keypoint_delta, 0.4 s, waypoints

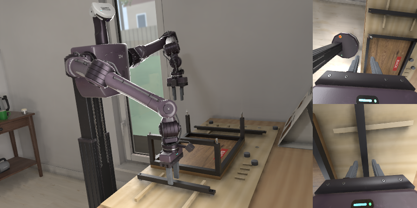R 20 511 962, 0 100 0, -52 0 -86, 42. L 100 294 1492, 0 100 0, 86 0 -51, 34. Base. Camera 564, -2 21 98, 100 9 0

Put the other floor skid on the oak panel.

R499514500500500501500500501 L500500500 B500500500
